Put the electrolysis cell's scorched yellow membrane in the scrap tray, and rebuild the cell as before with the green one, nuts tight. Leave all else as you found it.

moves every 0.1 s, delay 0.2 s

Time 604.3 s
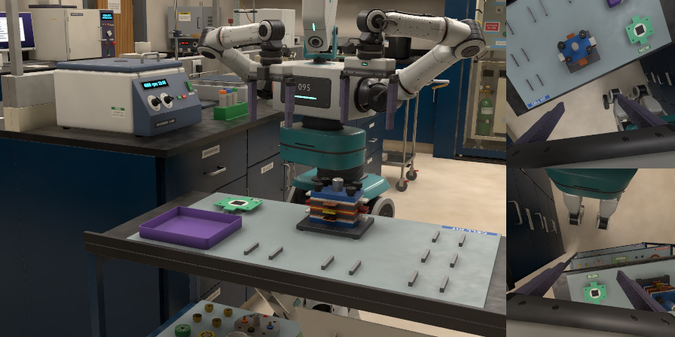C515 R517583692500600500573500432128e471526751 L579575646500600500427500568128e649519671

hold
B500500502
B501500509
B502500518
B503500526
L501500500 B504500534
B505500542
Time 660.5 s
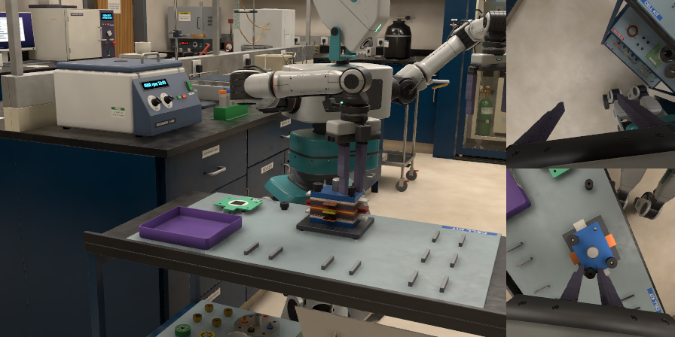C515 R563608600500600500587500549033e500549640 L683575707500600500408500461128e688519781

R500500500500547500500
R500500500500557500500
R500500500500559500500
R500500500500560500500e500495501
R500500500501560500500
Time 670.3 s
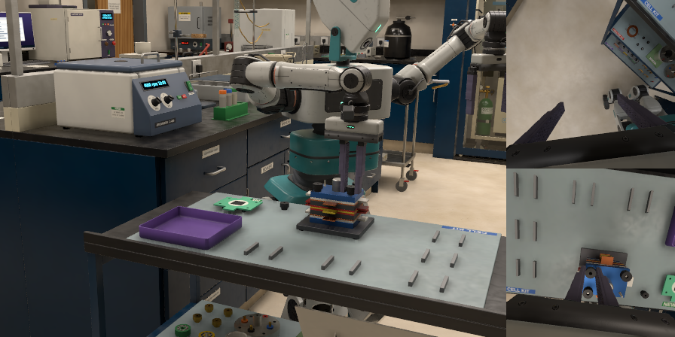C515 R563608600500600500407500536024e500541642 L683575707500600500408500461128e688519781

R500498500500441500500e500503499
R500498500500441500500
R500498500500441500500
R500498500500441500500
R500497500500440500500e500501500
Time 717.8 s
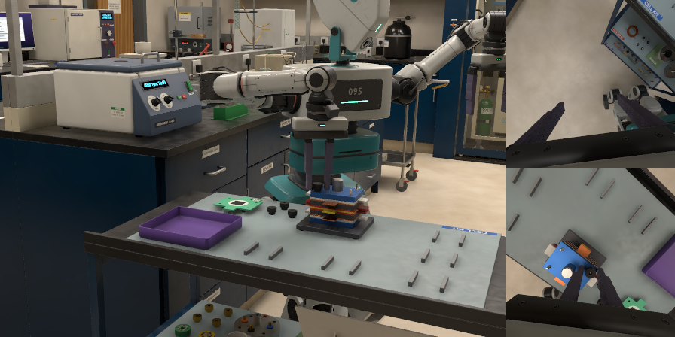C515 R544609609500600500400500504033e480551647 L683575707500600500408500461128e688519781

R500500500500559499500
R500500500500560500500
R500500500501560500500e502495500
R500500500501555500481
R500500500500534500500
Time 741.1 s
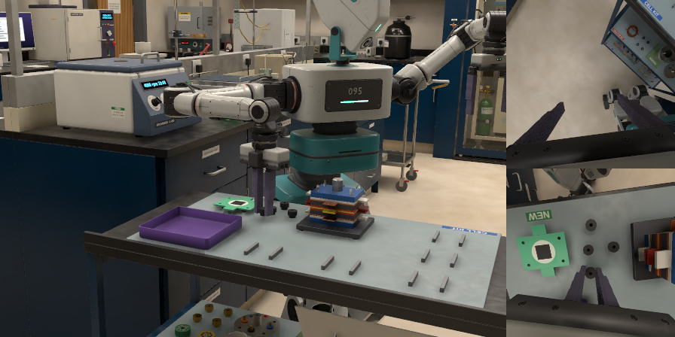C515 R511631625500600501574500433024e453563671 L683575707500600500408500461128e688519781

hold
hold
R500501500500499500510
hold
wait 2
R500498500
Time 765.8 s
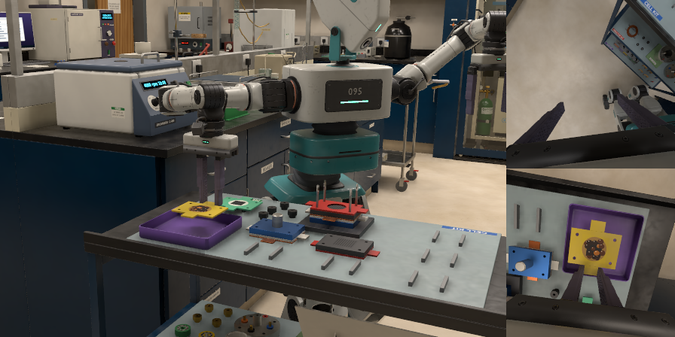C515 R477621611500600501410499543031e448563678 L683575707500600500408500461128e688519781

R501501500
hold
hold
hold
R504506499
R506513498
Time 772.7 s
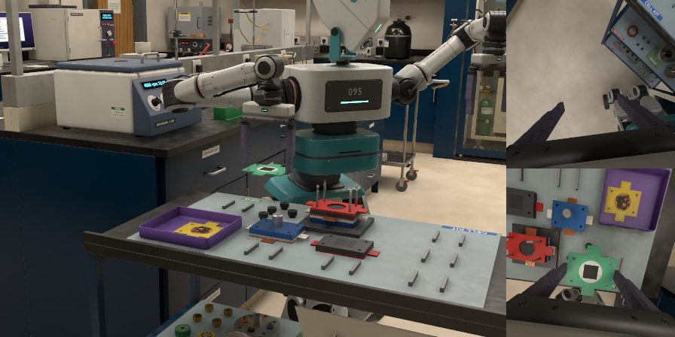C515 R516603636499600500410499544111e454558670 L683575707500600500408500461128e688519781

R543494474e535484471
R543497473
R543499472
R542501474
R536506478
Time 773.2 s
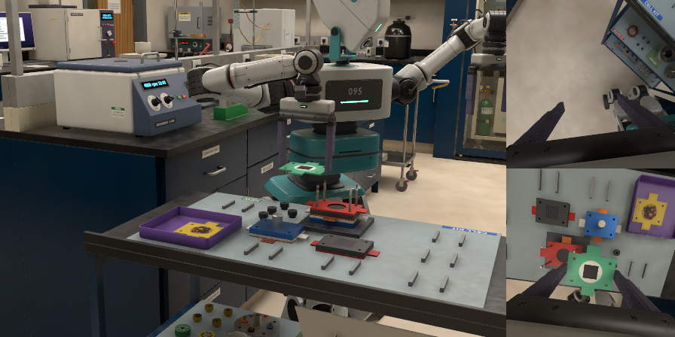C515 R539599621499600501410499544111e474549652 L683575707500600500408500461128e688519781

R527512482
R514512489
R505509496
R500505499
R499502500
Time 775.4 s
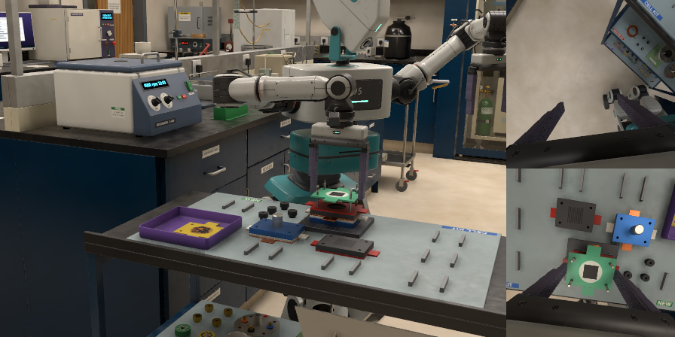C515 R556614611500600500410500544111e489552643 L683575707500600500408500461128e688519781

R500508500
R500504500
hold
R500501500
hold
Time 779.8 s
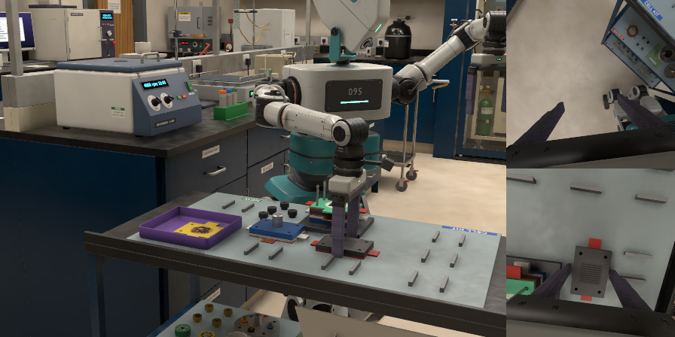C515 R556634573500600500456500410094e516564636 L683575707500600500408500461128e688519781

hold
hold
hold
hold
hold
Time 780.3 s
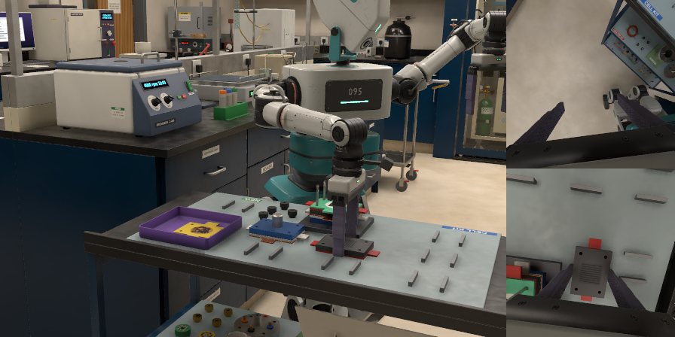C515 R556634573501600500456500410080e516564636 L683575707500600500408500461128e688519781

hold
R500493500
R500484500
R500472501
R500463503
R500456507
R501453513
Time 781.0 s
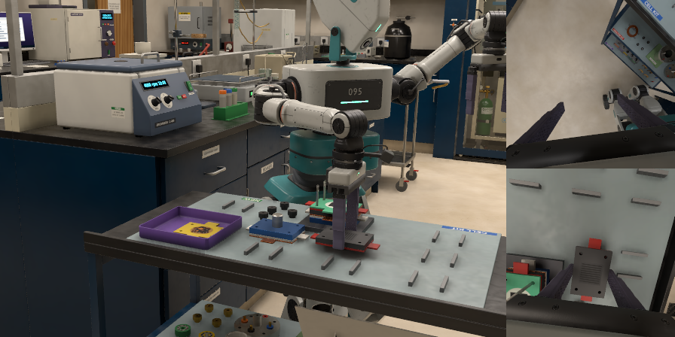C515 R556627573501600500456500410080e516561636 L683575707500600500408500461128e688519781

R500454522
R500459530e477479505
R500469539501500500500e473483506
R500478546e469490508
R499488550e469495508
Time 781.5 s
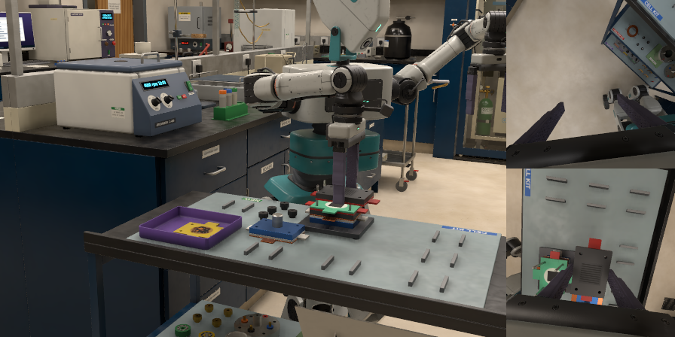C515 R556604582501600499456499410080e507550638 L683575707500600500408500461128e688519781

R499497549501499500500
R500508541
R501515530
R501516516
R500511506
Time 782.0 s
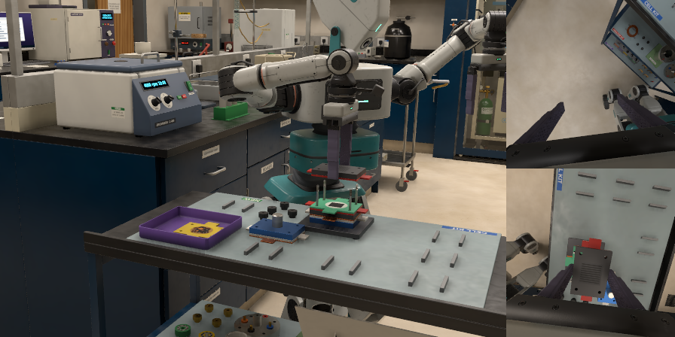C515 R556599606500600499456499410080e492548643 L683575707500600500408500461128e688519781

R501505501
hold
hold
hold
hold
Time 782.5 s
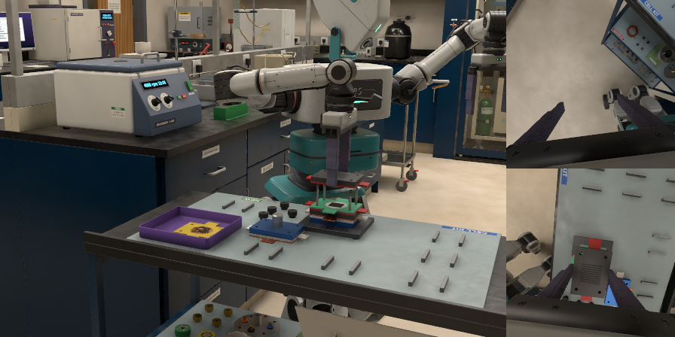C515 R556604611500600500456500410080e490550643 L683575707500600500408500461128e688519781

R500502500
R500505500
R500506500
R500505500
hold
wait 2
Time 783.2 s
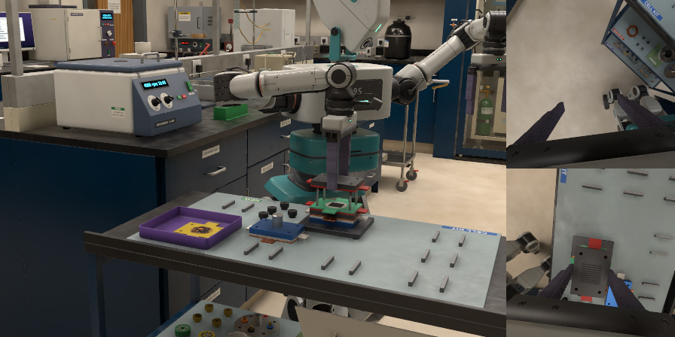C515 R556607611500600500456500410080e489551643 L683575707500600500408500461128e688519781

R500505500
R500511500
R499515500
R499517500
R500518500
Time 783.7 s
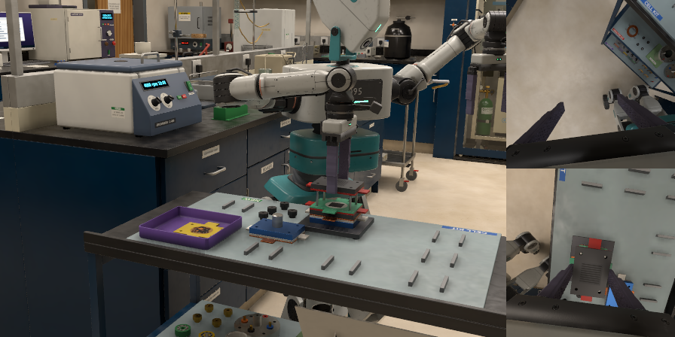C515 R557609611500600500456500410080e489552643 L683575707500600500408500461128e688519781

R500516500
R500512500
R500507500
hold
R500500500
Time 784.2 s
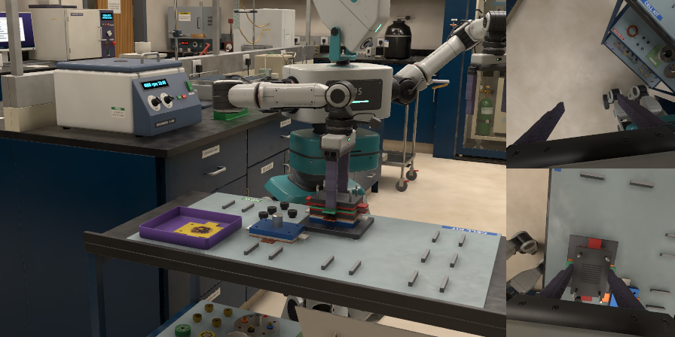C515 R556618611501600500456500410080e488556643 L683575707500600500408500461128e688519781

hold
hold
R500500500500500500514
hold
hold
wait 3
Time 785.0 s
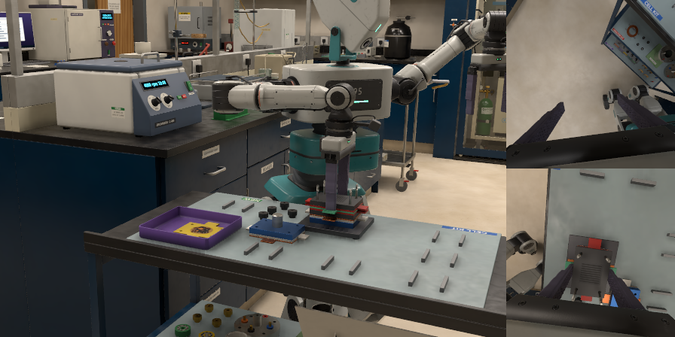C515 R556619611500600500456500410084e488556643 L683575707500600500408500461128e688519781

R500495500
R500487500
R500477500500500500534
R499468500
R492466497
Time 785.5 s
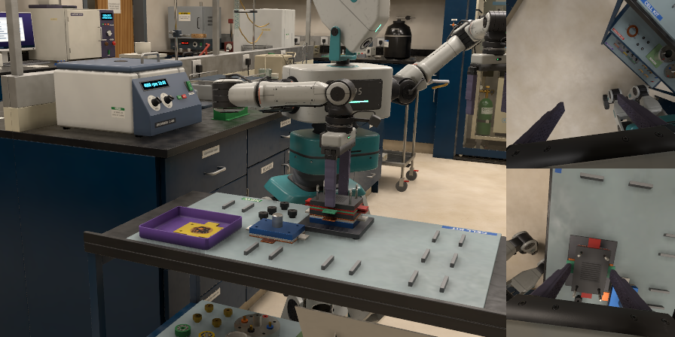C515 R556615611500600500456500410104e488555643 L683575707500600500408500461128e688519781

R480472492
R468482488e484494508
R459492484e478497511
R454499482
R452502481
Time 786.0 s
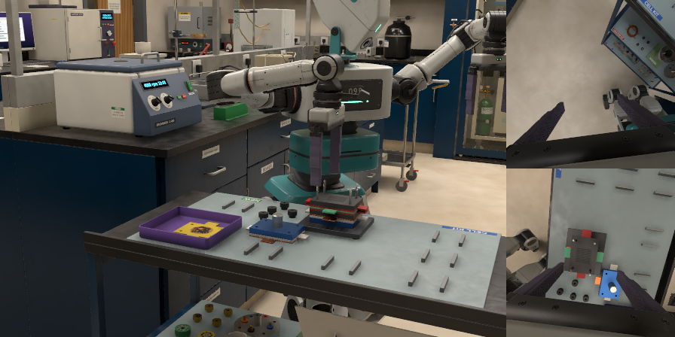C515 R546601607501600500456500410128e485550645 L683575707500600500408500461128e688519781

R455508482500501501500
R460519484
R469528488
R482533493
R492529497
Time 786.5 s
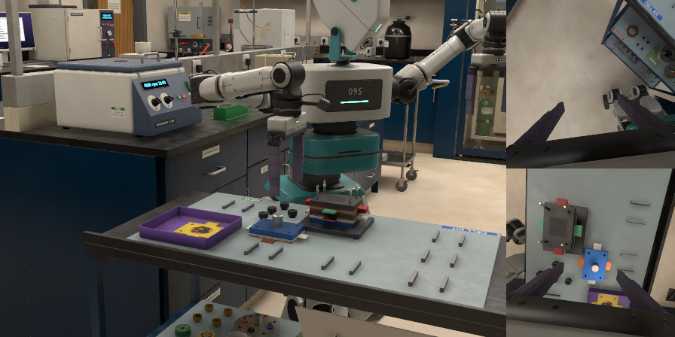C515 R522607597500600501456501410128e473554651 L683575707500600500408500461128e688519781

R498519499
R499509500
R500503500
hold
hold
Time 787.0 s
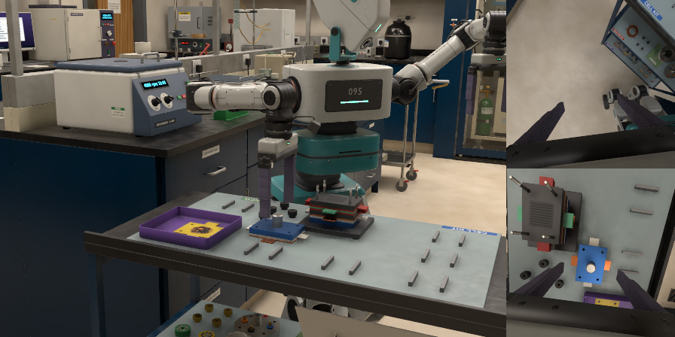C515 R519618596500600500456500410128e470558653 L683575707500600500408500461128e688519781

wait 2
R501506500
R501514499
R500521499
R500524500
R500524501
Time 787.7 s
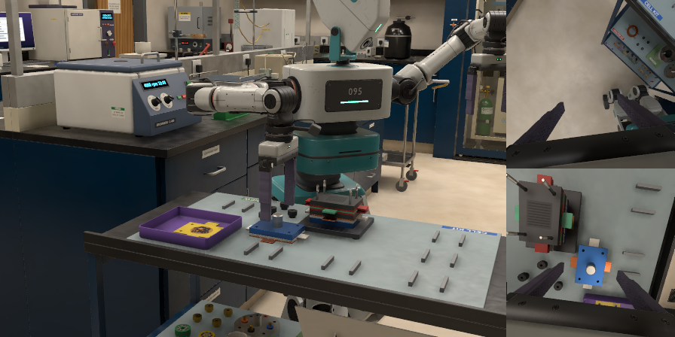C515 R519621596500600500456500410128e470559653 L683575707500600500408500461128e688519781

R500521500
R500516500
R500511500
Re500498500
R500501500
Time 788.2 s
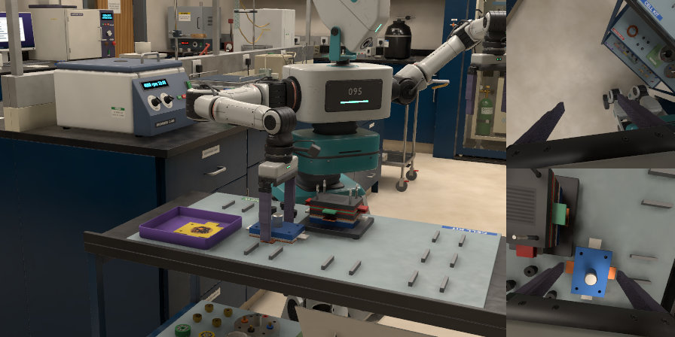C515 R519632596500600500456500410128e470562653 L683575707500600500408500461128e688519781

hold
R500501500500500500482
hold
hold
hold
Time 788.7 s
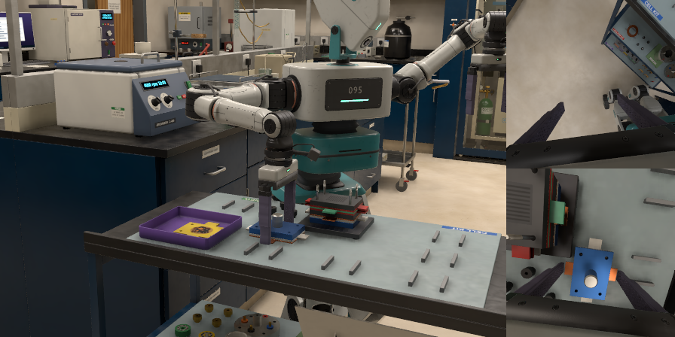C515 R519634596500600500456500410128e470562653 L683575707500600500408500461128e689518781

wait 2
R500492500
R500483500
R502470500
R504458501
R508451503
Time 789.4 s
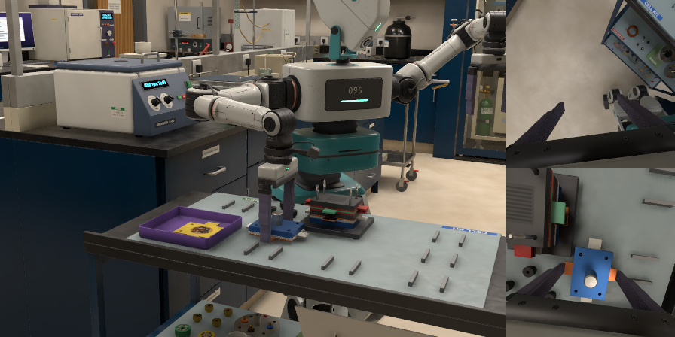C515 R519631596500600500456500410124e470561653 L683575707500600500408500461128e689518781

R514449505
R522453509
R530458512500499500500e517482492
R538468516e520483491
R543477518e522487490
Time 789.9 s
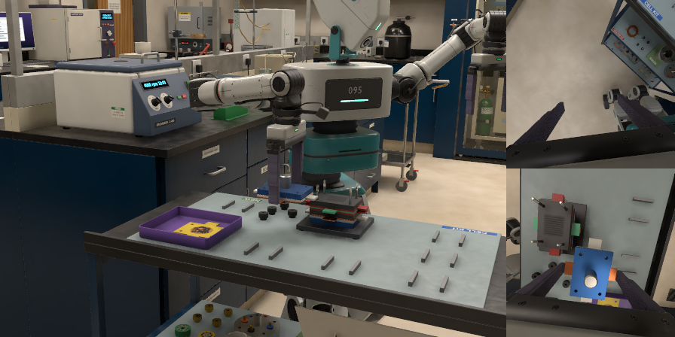C515 R525608598500600500455500410124e473555651 L683575707500600500408500461128e689518781

R547487519e524490489
R547495519e525494489
R539505516e521498491
R529513512e514502494
R515514506e506504497
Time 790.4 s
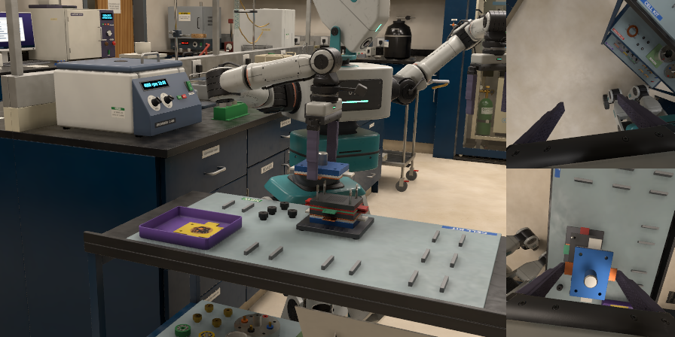C515 R548598608500600500456500410124e486548645 L683575707500600500408500461128e688519781

R505509502e501504499
R500502500e499502500
R500499500e500499500
hold
hold
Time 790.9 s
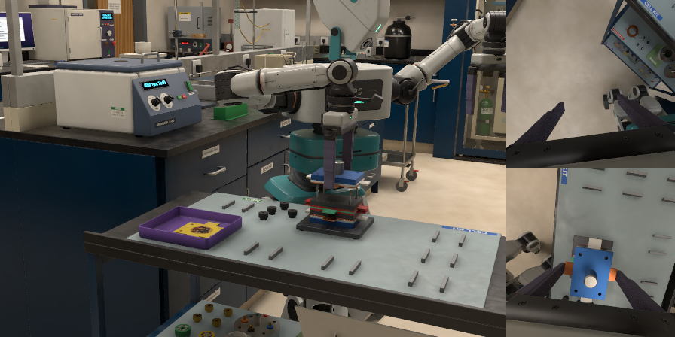C515 R556604611500600500456500410124e490550643 L683575707500600500408500461128e688519781

hold
R500499500
R500502500
R499504501499500500500
R499504501
hold
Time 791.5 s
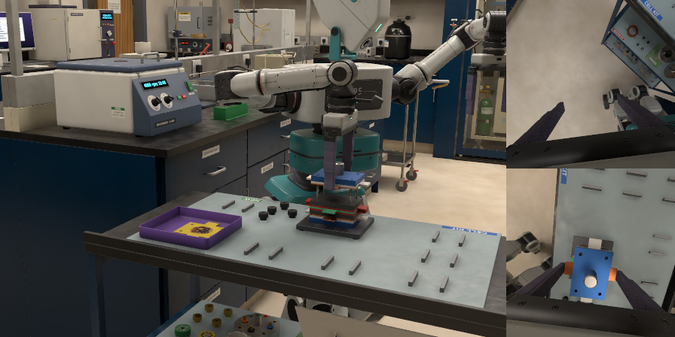C515 R557605611500600500456500410124e490550643 L683575707500600500408500461128e688519781

hold
hold
hold
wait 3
R501502501
R501509501
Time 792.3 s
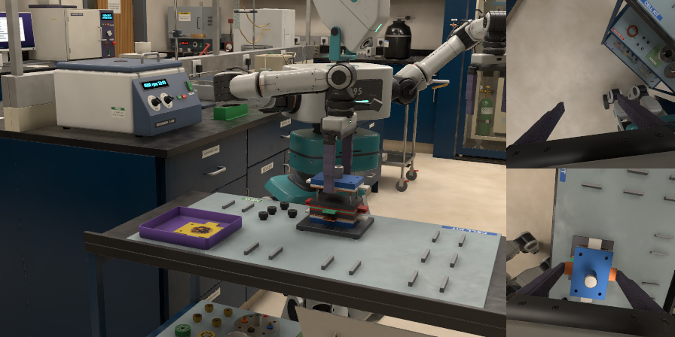C515 R556607611500600500456500410124e489551643 L683575707500600500408500461128e688519781

R500513500
R499513500
R500510500
R500505501
R500501501
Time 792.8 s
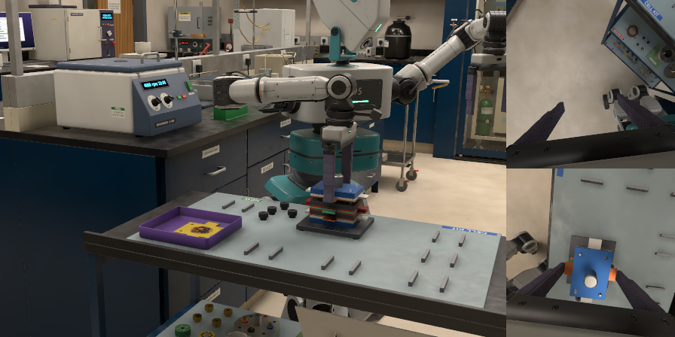C515 R556614611500600500456500410124e489553643 L683575707500600500408500461128e688519781

hold
hold
hold
R500499500500500500510
hold
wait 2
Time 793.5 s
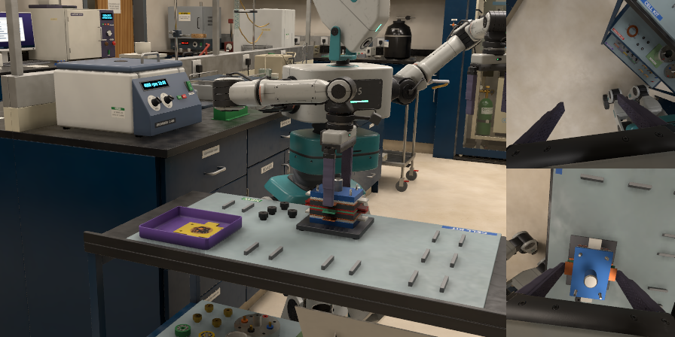C515 R556615611500600500456500410124e489554643 L683575707500600500408500461128e688519781

R500497501
R500489501
R500479500500497500460
R500471500500492500460
R498470501500487500460
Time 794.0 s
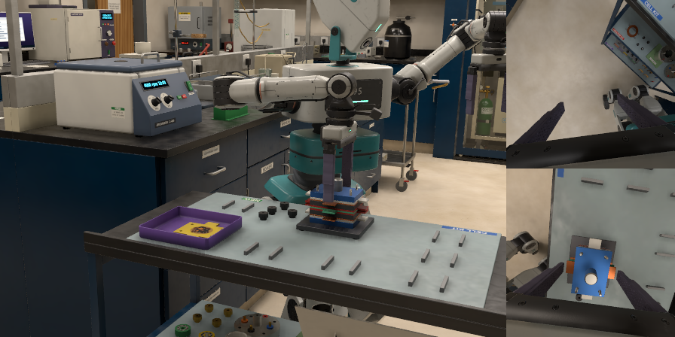C515 R557611611500600500457500410128e489553643 L683575707500600500408500461128e688519781

R496473504500485500500
R490482511500482500460
R481491523500478500460
R473498532500475501460
R469500536500472501460e466504518
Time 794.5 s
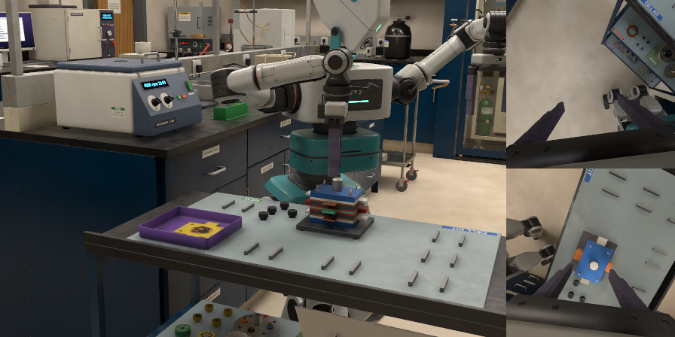C515 R553598615501600499484499401088e488549644 L683575707500600500408500461128e688519781

R467502538501470500469e464505522
R467505538501469500500
R468512537501469501500
R471521534501470501500
R476532528501470501500
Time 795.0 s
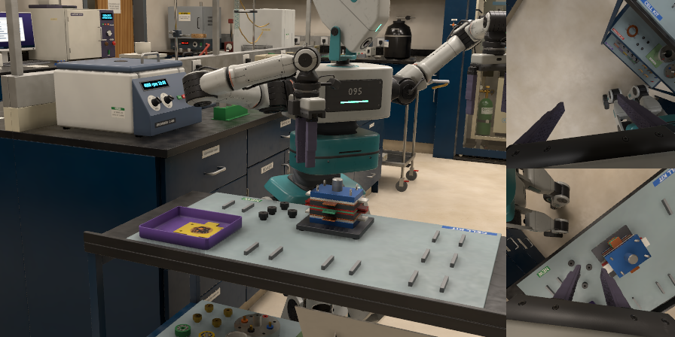C515 R536599634501600498538498408044e469552655 L683575707500600500408500461128e688519781

R482541521501470501500
R488543514501471501500
R494539507501475500500
R497530503500482500500
R499518501500490500500
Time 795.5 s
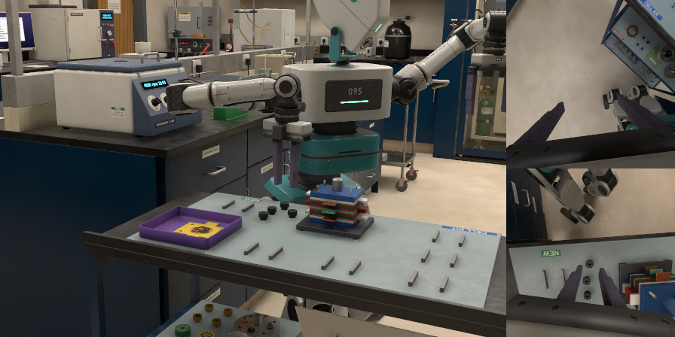C515 R526619646500600499581500442040e455561667 L683575707500600500408500461128e688519781

R500508500500496500500
R500503500
hold
hold
hold
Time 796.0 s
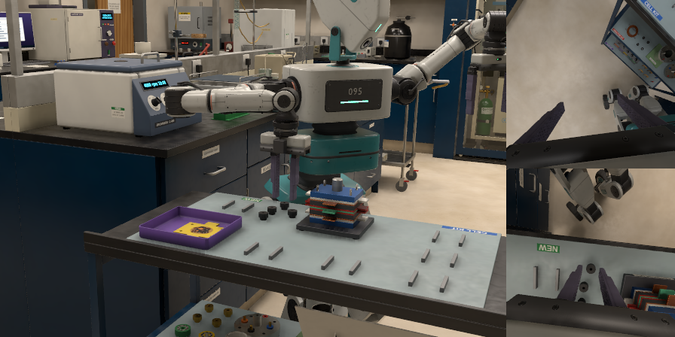C515 R526626647500600500588500453040e454563669 L683575707500600500408500461128e688519781

hold
R500507499
R501515499
R501516500
R500512500
R500506500
hold
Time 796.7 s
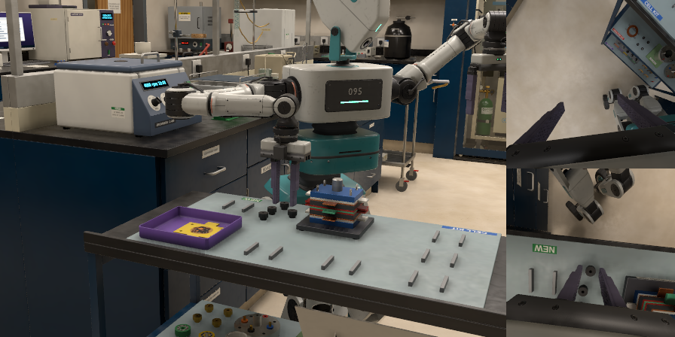C515 R526631647500600500588500453040e454564669 L683575707500600500408500461128e688519781

R500500500
R500500500500500500474
hold
hold
hold
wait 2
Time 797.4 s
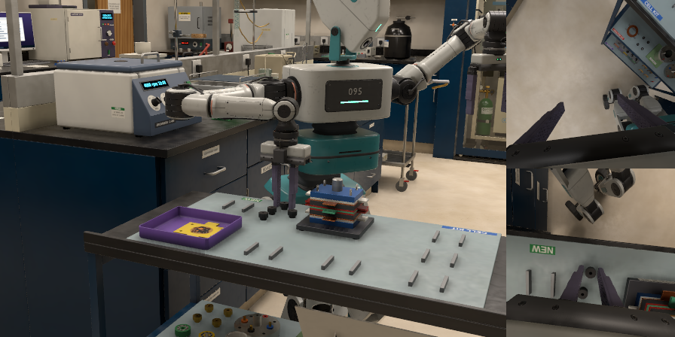C515 R526632647500600500588500453025e454564669 L683575707500600500408500461128e688519781

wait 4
R500501499
hold
hold
hold
R500492500500499500500
R500481499500495500500
R502468498500483500500
R504458496500469500500e507488492 Le500500500
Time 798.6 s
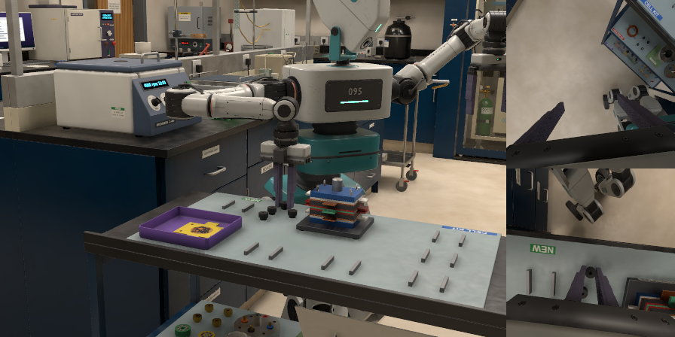C515 R526631647500600500589500454023e454564669 L683575707500600500408500461128e688519781

R509454491500461501500
R515456485500458501500
R522463477501457501500
R528470470500457500500
R532480466500458500500e535487472
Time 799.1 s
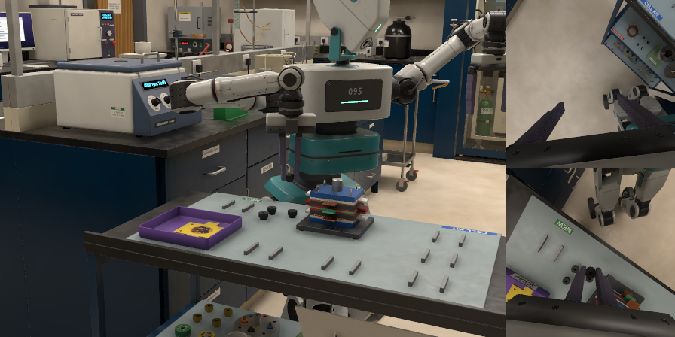C515 R530609642500600500600500509023e459558663 L683575707500600500408500461128e688519781

R533489465499459500500
R530498469499463499500
R524506475499470499500
R513509485498481500500
R505509494499491500500
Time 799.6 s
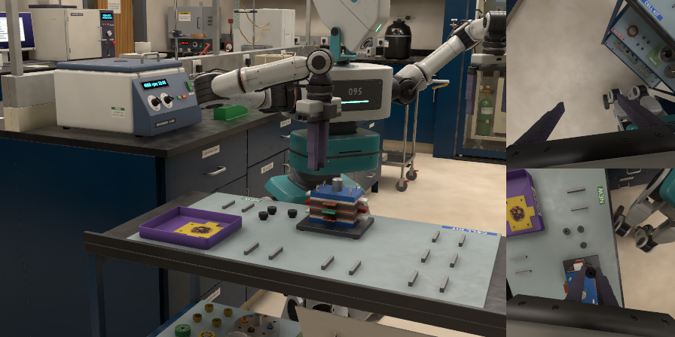C515 R546600625500600501565499576023e478553648 L683575707500600500408500461128e688519781

R501506499
R499503500500499500500
hold
hold
hold
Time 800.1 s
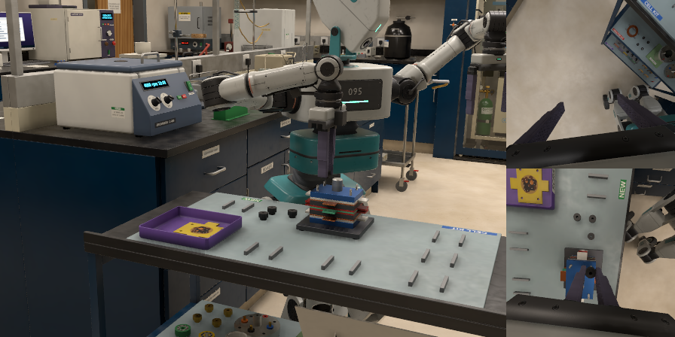C515 R550603621500600500550500587023e482554646 L683575707500600500408500461128e688519781

R500503501
R500506501
R500508501
R500508500
R500507500
R500506500
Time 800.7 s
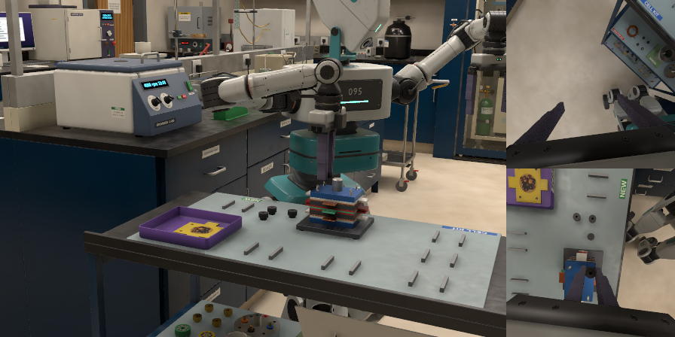C515 R550605622500600500549500587023e481555646 L683575707500600500408500461128e688519781

hold
hold
R500501500500524500500
R500501500500548499500e497497502
R500501500500556499500
